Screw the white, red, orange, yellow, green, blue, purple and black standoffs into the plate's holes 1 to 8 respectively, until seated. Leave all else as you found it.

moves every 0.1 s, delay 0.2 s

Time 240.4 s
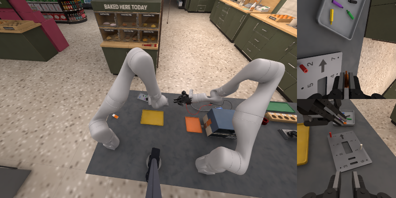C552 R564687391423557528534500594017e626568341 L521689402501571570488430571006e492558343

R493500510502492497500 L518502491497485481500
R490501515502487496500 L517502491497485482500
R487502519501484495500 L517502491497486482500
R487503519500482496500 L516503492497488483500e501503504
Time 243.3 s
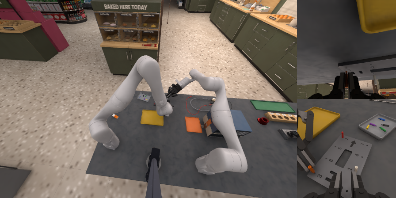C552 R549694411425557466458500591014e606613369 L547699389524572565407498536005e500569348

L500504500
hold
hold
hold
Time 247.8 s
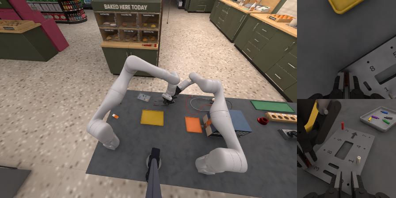C552 R549701411424556466458499591014e606619370 L548700393500600500422500562004e476590386

L501501500500522500500
L501501500500522499500
L501502500500522499500
L502502500500522500500
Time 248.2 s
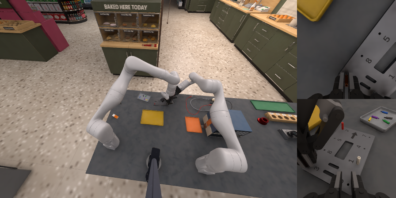C552 R549701411424556466458499591014e606619370 L548700393500600500448500585004e475592388

L502502500500522500500
L502502499500517499510
L501502499500508499505
hold
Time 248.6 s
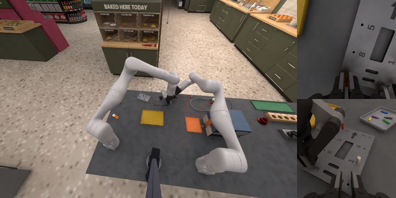C552 R549701411424556466458499591014e606619370 L548700393500600500479500598004e474594390

L500501500500500500500
hold
hold
hold
hold
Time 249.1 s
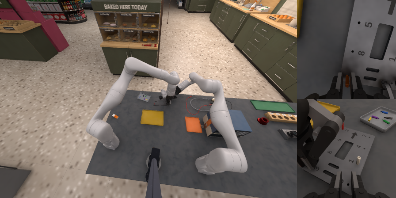C552 R549701411424556466458499591014e606619370 L548701393500600500483500599011e474595390

hold
L499501500500499500500
L498502501500498500500
L497502501500497500500
L496502499500497500500
L496501496500497500500
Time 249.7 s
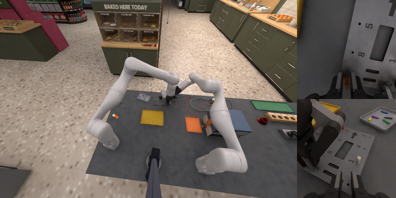C552 R549701411424556466458499591014e606619370 L548701393500600500481500598011e474595390

L498501495500497500500
L508500498500497500500
L517500502500497500500
L514500506500497500500
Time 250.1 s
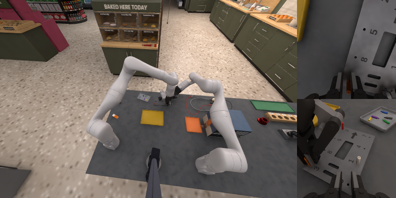C552 R549701411424556466458499591014e606619370 L547702392500600500476500597011e473594390

R501513497 L503501508500497500500
L489501505500497500500e489500505
L481501498500497500500
L486501493500497500500
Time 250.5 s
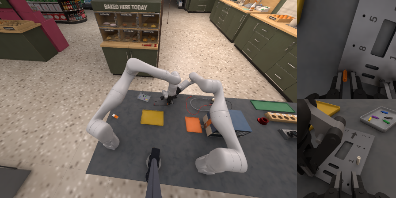C552 R550701411424556466458499591014e606619370 L551701394500600500471500596011e477596389

L498500492500497500500
L512500496500497500500
L519500503500498500500
L513500507499498500500
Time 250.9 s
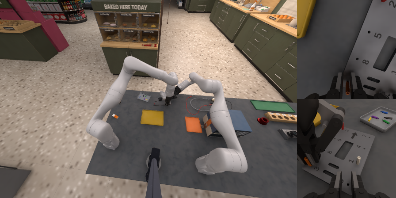C552 R549701411424556466458499591014e606619370 L547702392500600500467500594011e472594390

L501500508499497500500
L488500504500497500500
L482501496500497500500
L488501492501497500500
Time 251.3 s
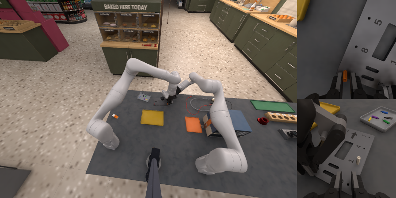C552 R550701411424556466458499591014e606619370 L549701394500600499463501593011e475596390

L499500491500497500500
L512499497500497500500
L518499506500497500500
L513499509500498500500
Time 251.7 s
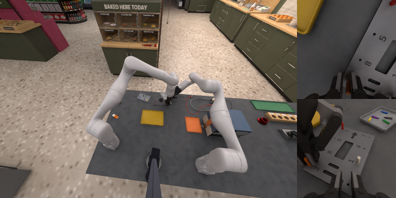C552 R549701411424556466458499591014e606619370 L547702392500600500459500591011e473593390

L500500508500498500500
L487501502500497500500
L483500494500497499500
L488501491500497500500
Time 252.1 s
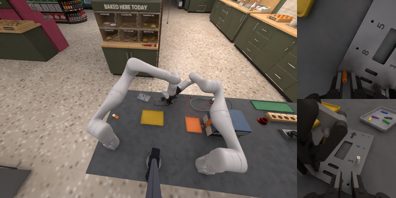C552 R550701411424556466458499591014e606619370 L550702394500600500455500589011e477595389

L500501492500497500500
L512500498500497500500
L517499507500497501500
L511500510500497500500
